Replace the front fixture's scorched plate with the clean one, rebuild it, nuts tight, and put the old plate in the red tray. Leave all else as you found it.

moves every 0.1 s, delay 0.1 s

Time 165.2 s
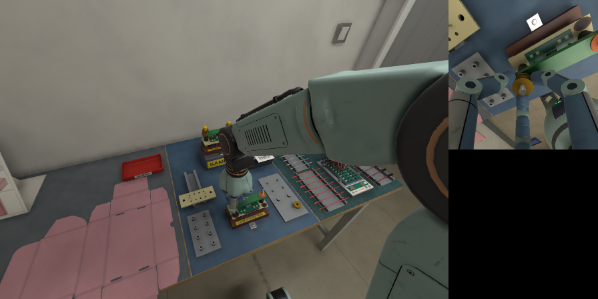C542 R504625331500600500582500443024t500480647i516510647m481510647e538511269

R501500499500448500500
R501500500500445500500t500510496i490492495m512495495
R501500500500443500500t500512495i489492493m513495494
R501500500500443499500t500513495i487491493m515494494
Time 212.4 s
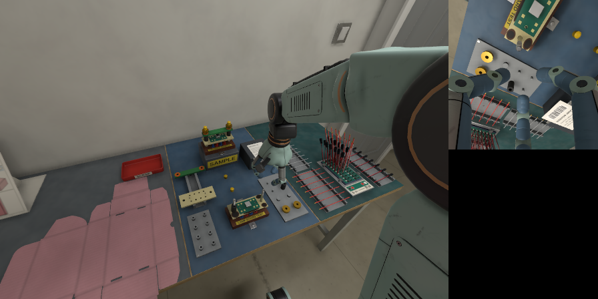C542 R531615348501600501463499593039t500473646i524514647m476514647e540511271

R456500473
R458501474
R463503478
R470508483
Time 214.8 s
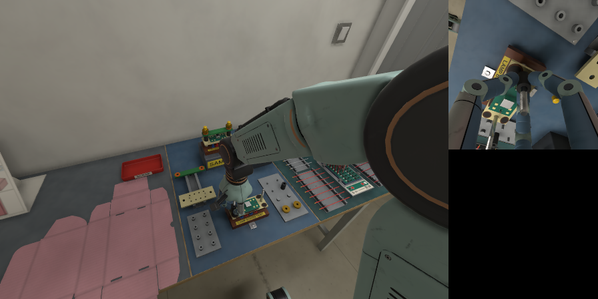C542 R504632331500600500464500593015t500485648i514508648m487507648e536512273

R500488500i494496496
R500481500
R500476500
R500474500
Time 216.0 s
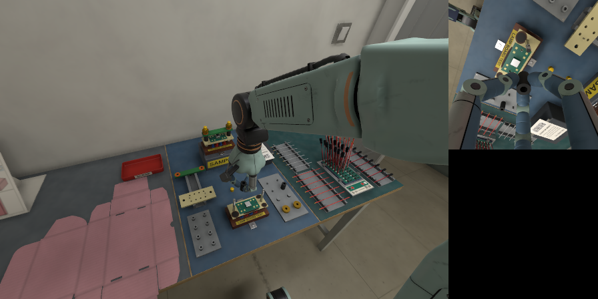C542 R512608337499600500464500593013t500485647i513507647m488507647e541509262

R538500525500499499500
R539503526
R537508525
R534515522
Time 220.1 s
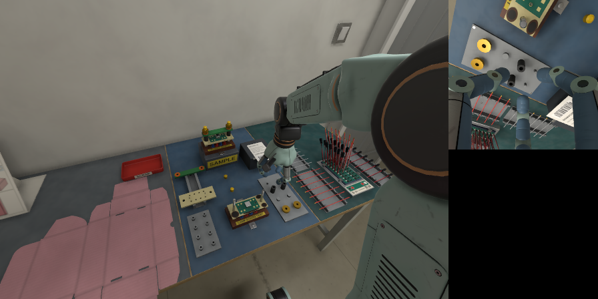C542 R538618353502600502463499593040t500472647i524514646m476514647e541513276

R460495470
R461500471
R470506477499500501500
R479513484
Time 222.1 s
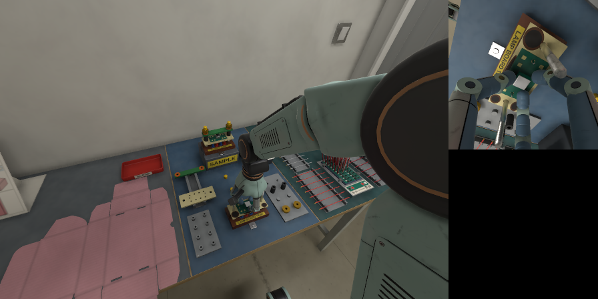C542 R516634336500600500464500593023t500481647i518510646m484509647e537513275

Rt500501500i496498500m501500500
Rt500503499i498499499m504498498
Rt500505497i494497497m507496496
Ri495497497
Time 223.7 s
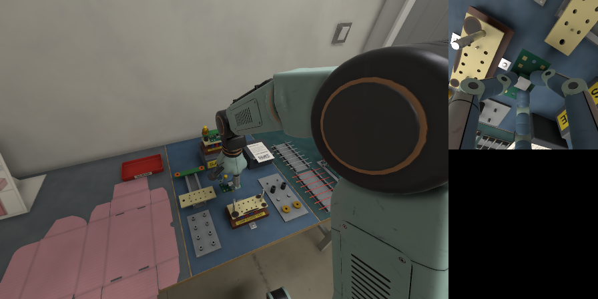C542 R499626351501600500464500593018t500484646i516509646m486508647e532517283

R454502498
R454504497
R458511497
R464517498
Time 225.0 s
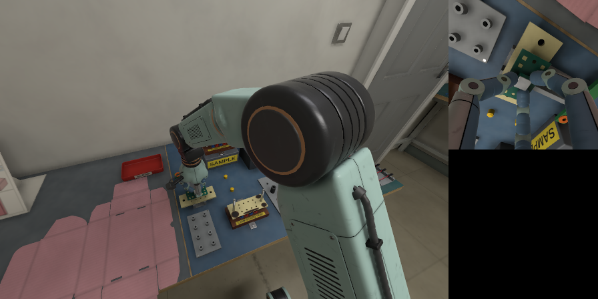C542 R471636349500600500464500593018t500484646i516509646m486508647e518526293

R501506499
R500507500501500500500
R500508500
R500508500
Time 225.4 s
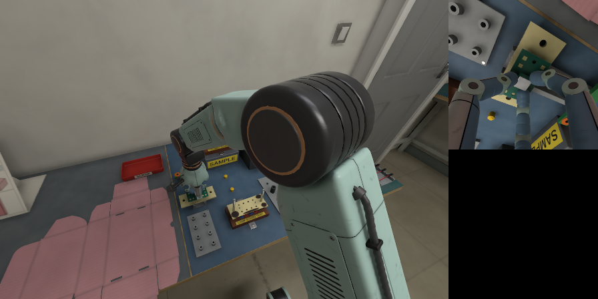C542 R471638349500600502465498594018t500484646i516509646m486508647e517526293

R500505500
R500502500
hold
hold
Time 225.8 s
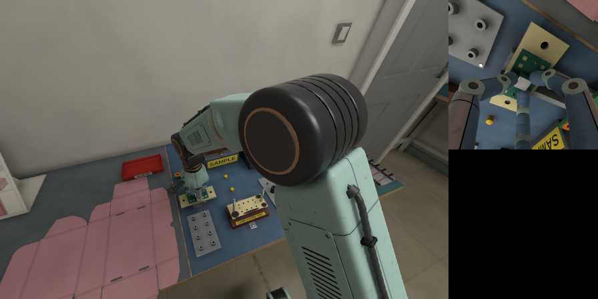C542 R471641349500600502465498594018t500484646i516509646m486508647e517527293

Rt500502500i497499499m503498499
R500499500t500501500i499500500m501500500
Rt500498500i502501500m498501500
Rt500496500i504502500m496502500
Rt500489499i509505499m489506499
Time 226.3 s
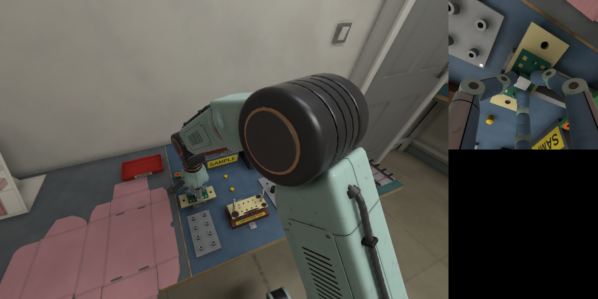C542 R471640349500600502465498594020t500483647i517510647m485509647e517527293

R500498500t500478500i519511500m480512500
R500489500t500469500i527516500m473516500
R501477500t500472500i524514500m475515500
R504465499
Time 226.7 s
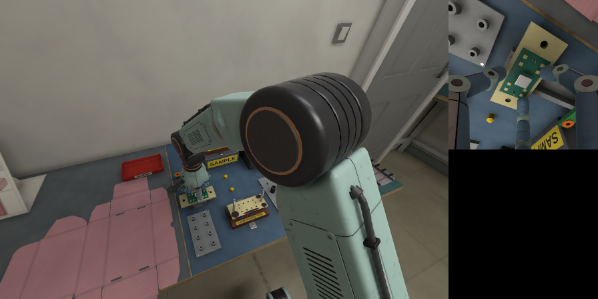C542 R471639349500600502465498594048t500468647i528516646m473516647e517526292

R509458498i507504500
R519460495
R528466493499500500500
R538476490499499500500
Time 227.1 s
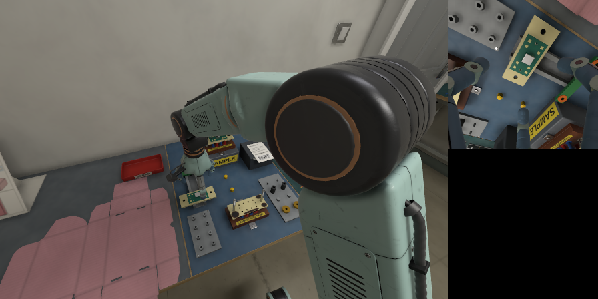C542 R476622348499600502465498594094t500445647i548528647m452528647e524520285

R546485489
R550493488
R551498487499500499500
R549501487
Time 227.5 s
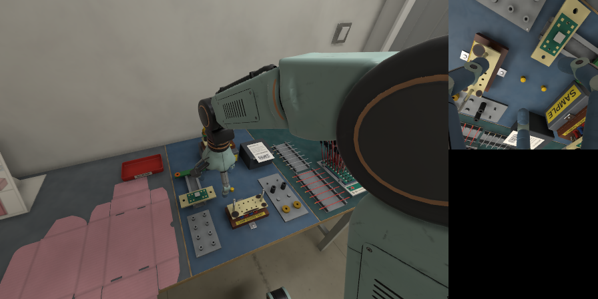C542 R494615344499600502464498593095t500445647i548528647m452528647e534513275

R546502489499499499500
R532509492
R518518496
R508529499
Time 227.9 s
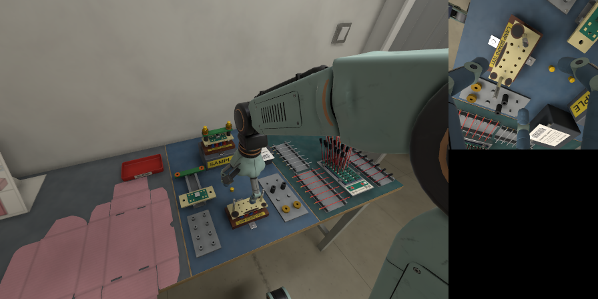C542 R513616339499600501464499593095t500445647i548528647m452528647e539510268

R503537500
R500534500499499499500
R499525500
R500512500
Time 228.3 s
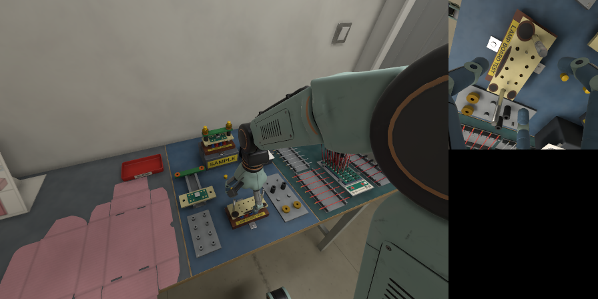C542 R515630338500600500463500593095t500445647i548528647m452528647e537513274

R500504500
hold
hold
R500504500t500502500i498499500m502499500
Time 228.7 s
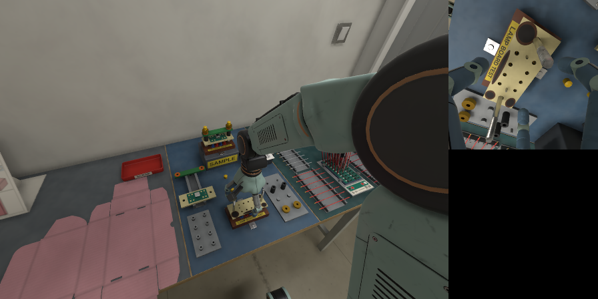C542 R515633339500600499463500593095t500445647i548528647m452528647e537514277

R499508500t500506500i494496500m506496500
R499510500t500502500i498499500m502499500
R500510500t500505500i494497500m506496500
R500507500t500499500i500500499m500500499
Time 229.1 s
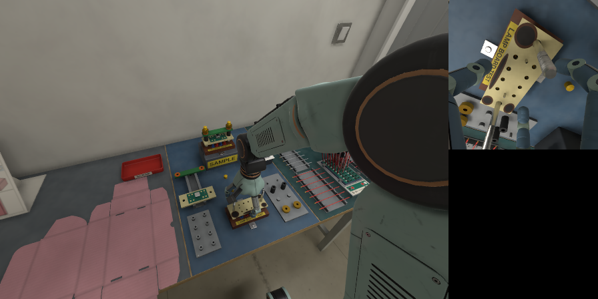C542 R515637339500600499463501593087t500448647i545526647m455526647e536514278

R500504500t500500501i500500499m500500499
Rt500499500i502501500m498501500
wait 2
Rt500511500i490494500m510494500
R501500500t500503500i495497500m505497500
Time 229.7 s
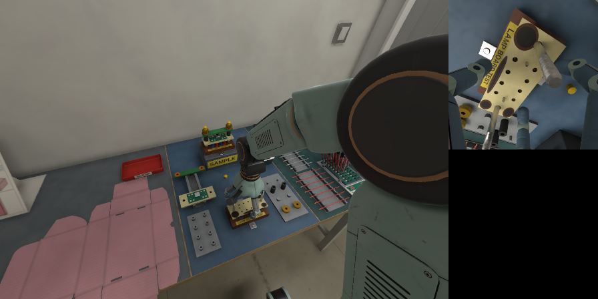C542 R515638339500600500463500593087t500449647i545526646m455526646e536515280

Rt500504500i497498500m503498500
Ri496497500m504498500
Rt500505499
Rt500508499i491495499m509495499
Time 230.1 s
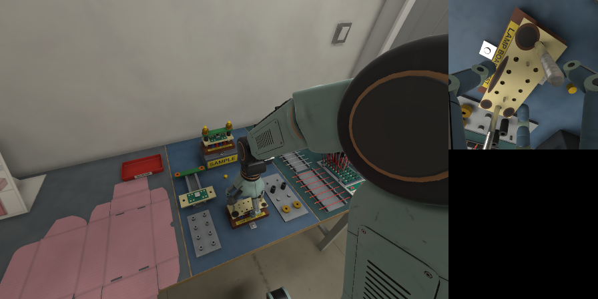C542 R515638339500600500463500593075t500454647i539523647m461523647e536515279

Rt500501500i497499500m502499500
Rt500503500i496498499m503498499
Rt500507499i494495499m505496499
Rm506495499
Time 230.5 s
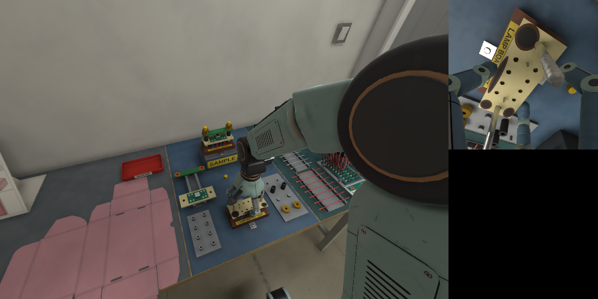C542 R515638339500600500463500593068t500455647i535521647m465521646e536515280

Rt500509499i493494499m507494499
R500496500t500509499
R500492500i496494499m505495499
R500487500t500508499i497494499m503495499
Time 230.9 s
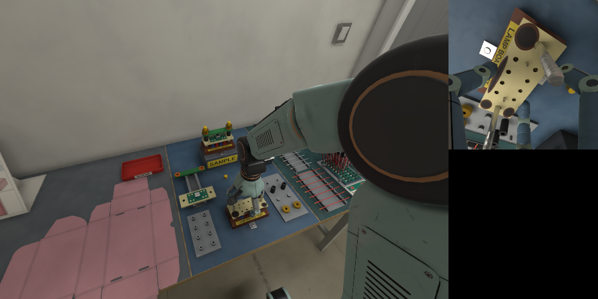C542 R515638338500600499463500593063t500456647i532520646m468520646e536515279

R500484500t500507499i499494499m501495499
R500482500t500506499i500495500m500496500
R500481500i501496500m499496500
R500482500
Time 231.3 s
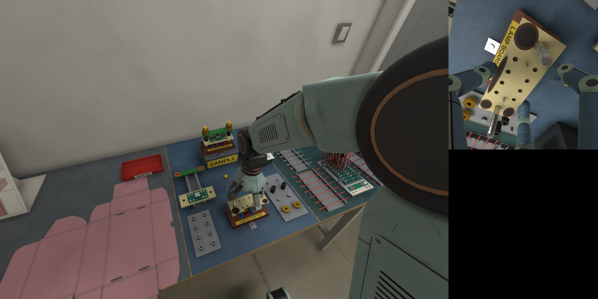C542 R515631339500600500463500593064t500456647i532519646m468520646e537513275

R500482500t500508499i498495499m501495499
R500482500i497494499m502494499
R500482499
R500482500i498494499m501494499
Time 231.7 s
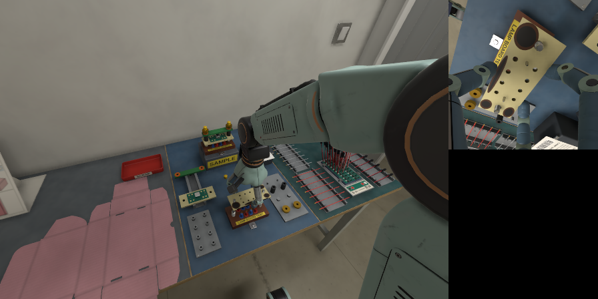C542 R515624339500600500463500593064t500456647i533520647m468520646e539511271

R498481500i499494499
R491482498
R481484495
R468490493
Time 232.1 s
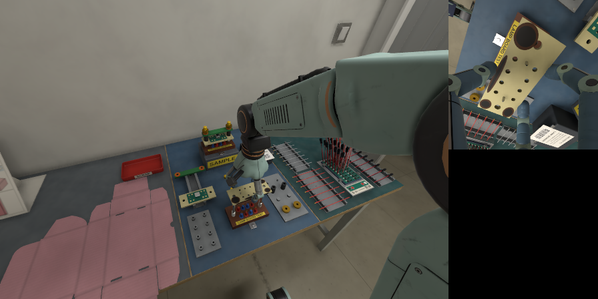C542 R513615338500600500463500593064t500455647i532519646m468519646e540510267

R458496490
R453500490
R453503489500501501500
R456509490
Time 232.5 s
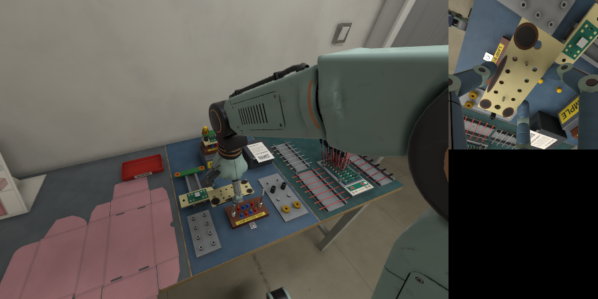C542 R497613334501600500463500593064t500455647i532519646m468519646e538511268

R461518491
R468529493
R475536495t500510498i498494499
R483541497
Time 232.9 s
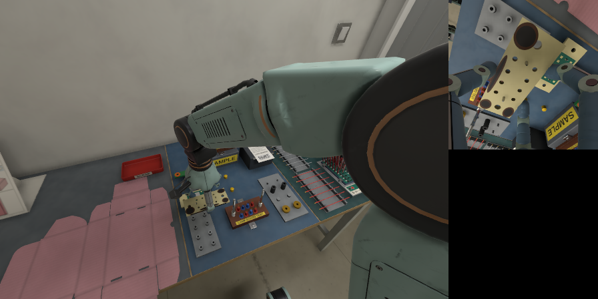C542 R480620330501600500464500593064t500455647i532519646m468519646e531514274

R490542498
R495536499
R499524499
R500512500
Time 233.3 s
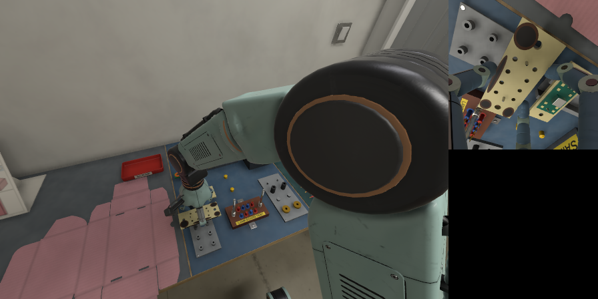C542 R475637329500600500463500593064t500455647i532519646m468519646e523519282

hold
hold
hold
R500503500
R499506501499500499500
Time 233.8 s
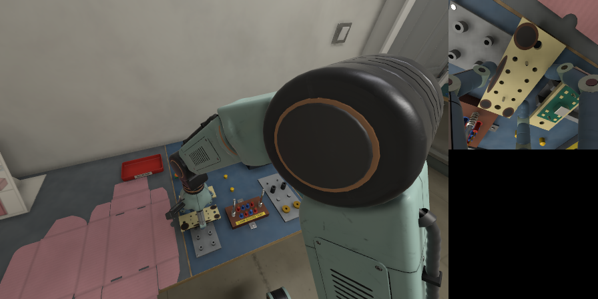C542 R475640329500600500463500593064t500455647i532519646m468519646e522520283

R499507501
R500506501
R500505500
R500505500
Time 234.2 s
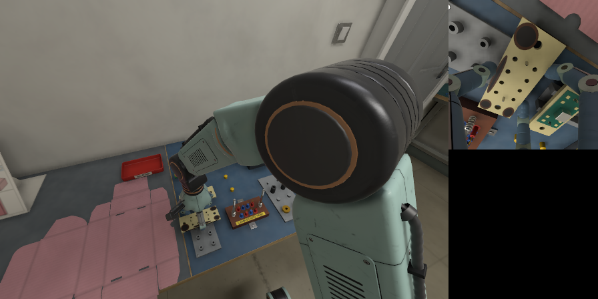C542 R474643329501600499463501593064t500455647i532519646m468519646e520521285

hold
R500501500
hold
hold
Rt500505500i499497500m501497500
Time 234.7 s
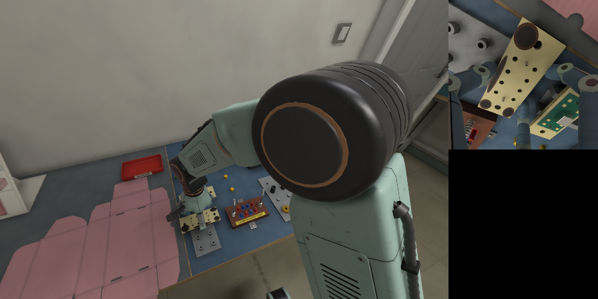C542 R474645329501600499463501593064t500455647i532519646m468519646e519522286

R500499500t500500501i500500501m501500500
Rt500498500i502501500m498501500
Rt500496500i504502500m496502500
Rt500490499i513507499m487507500
R500499500t500486499i515508500m484508500
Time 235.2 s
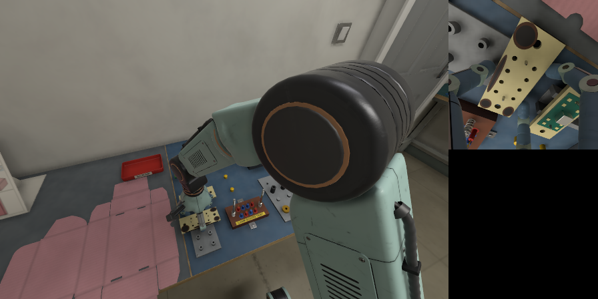C542 R474644329501600499463501593070t500452647i535521647m466520646e519522286

R500493500t500493500m488506500
R500486499t500499500i506503500
R500479499m498501500
R500476501
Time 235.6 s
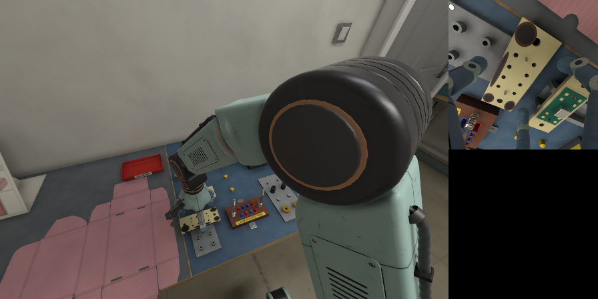C542 R474641329501600499463501593095t500443647i548528647m453527647e521521284

R499478509
R497483518
R494491531500500500500
R492498540
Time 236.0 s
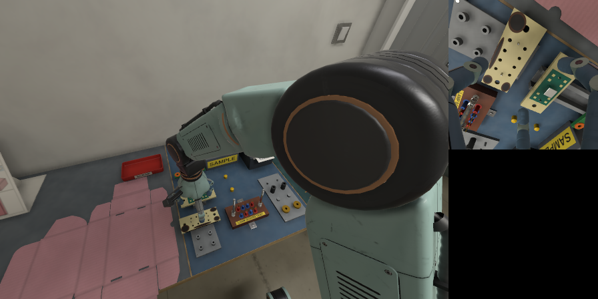C542 R473632335501600499463501593095t500444647i548528647m452527647e523519283

R492507540
R494515534501500500500
R496519521
R498517509
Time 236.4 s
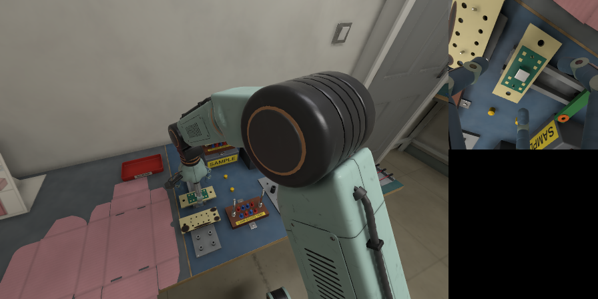C542 R470636350501600499463501593095t500444647i548528647m452528647e518526292

R500510503
hold
hold
hold
R499504500t500502500i498499500m502499500
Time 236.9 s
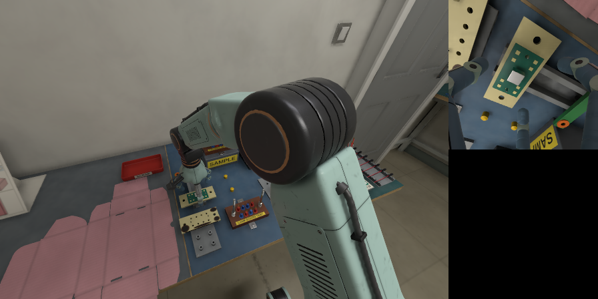C542 R470639352501600500463500593095t500444647i548528647m452528647e516529295

R499509500500500501500t500506500i493496500m507496500
R500511500t500501500i498499500m502499500
R500509500t500505500i494497500m506496500
R499507500t500501500i501500500m499501500
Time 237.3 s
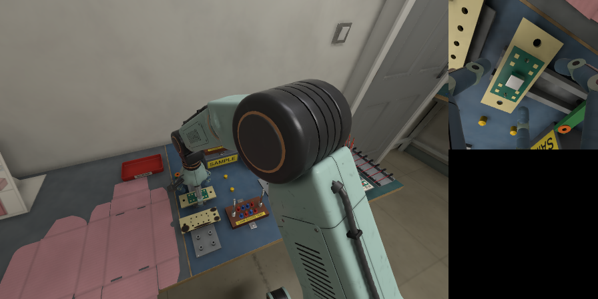C542 R470642351500600500463500593086t500448647i544525647m456525647e515530296

hold
R500502500m498501500
Ri501501500
hold
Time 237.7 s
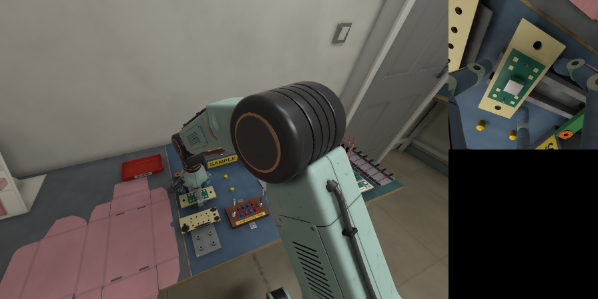C542 R470644352500600500463500593086t500449647i544525647m456526647e515531297

hold
Rt500511500i491495500m509495500
R501500500t500504500i495497500m505497500
Rt500503500i497498500m503498500
Rt500504500i495497500m504498500
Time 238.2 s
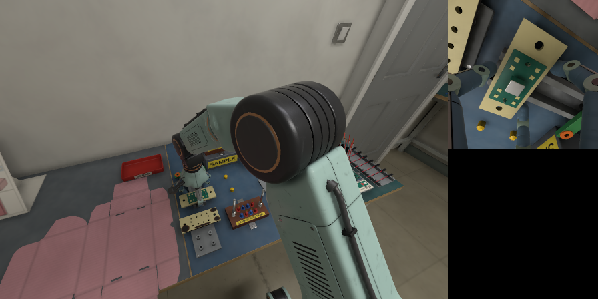C542 R470645352500600500463500593075t500455647i539523647m461523647e515531297

Rt500505499i496498499m504498499
Rt500508499i491495499m509495499
Rt500507498i492495498m508495498
Rt500508499i492494499m508494499
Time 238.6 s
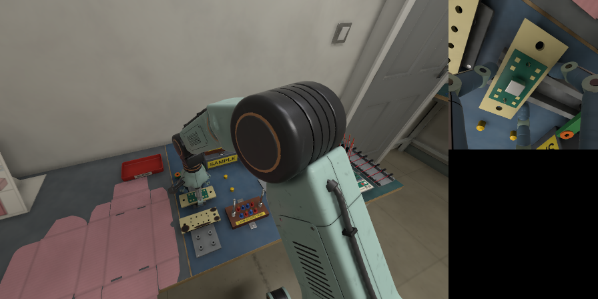C542 R470645352500600500463500593068t500457647i535522647m464521646e515531297

Rt500510499
Rm505494499
R500499500t500509499i496494499
R500496500
R500492500t500507498i498494499m502494499
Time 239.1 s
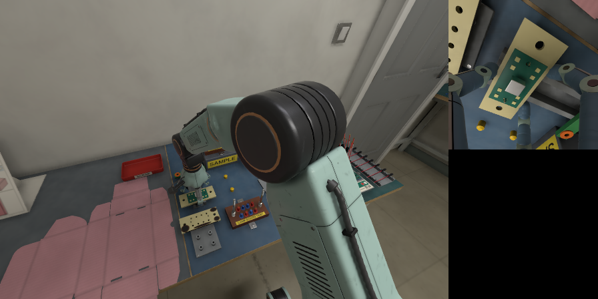C542 R470644352500600500463500593065t500457647i533521646m467521646e515531297

R500487500i499495499m501495499
R500482500t500506499i500495500m500495500
R502470499t500508499i498494499m502494499
R505460498t500509499i497493499m503493499
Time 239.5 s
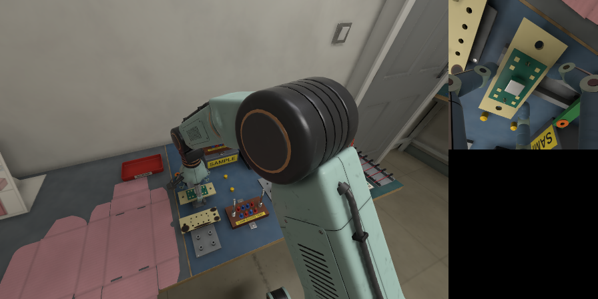C542 R470638352500600500463500593066t500457647i534520647m466521646e516529295

R511456496
R518458494
R527464492
R534473490
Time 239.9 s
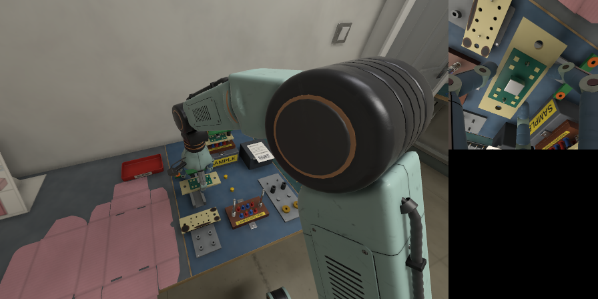C542 R476619350499600500463499593066t500456647i534520646m466520646e523521287

R541483488
R545491486500500499500
R547496486
R546499486
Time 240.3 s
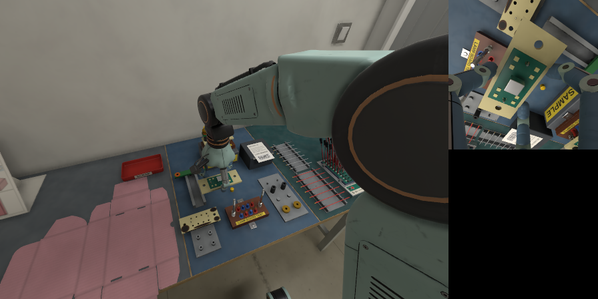C542 R494613344499600500463499593065t500456647i534520646m466520646e533514277

R545503487
R541506488
R529511491
R515514495
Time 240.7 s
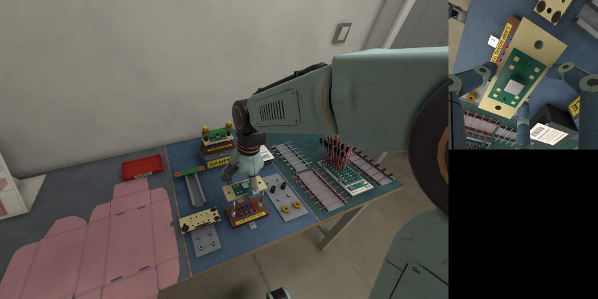C542 R511614340499600500463499593065t500456647i534520646m466520646e539511268

R506510498
hold
hold
hold
R500501501
